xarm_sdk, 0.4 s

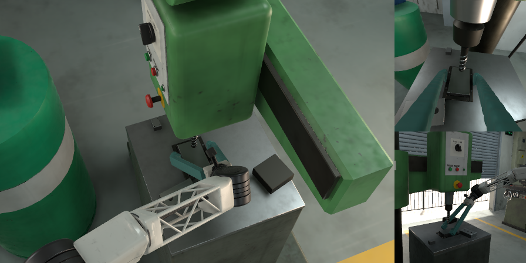R 919 -113 38, 50 50 -71, 71 -71 0, 106. Camera 157 -444 1450, 50 21 -84, 41 -91 1
arm.set_servo_cartesian([919.1, -113.4, 38.0, -179.9, -44.9, 45.0])
arm.set_gripper_position(473)

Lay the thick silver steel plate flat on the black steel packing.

arm.set_servo_cartesian([919.2, -113.4, 37.6, -180.0, -44.9, 44.9])
arm.set_gripper_position(298)
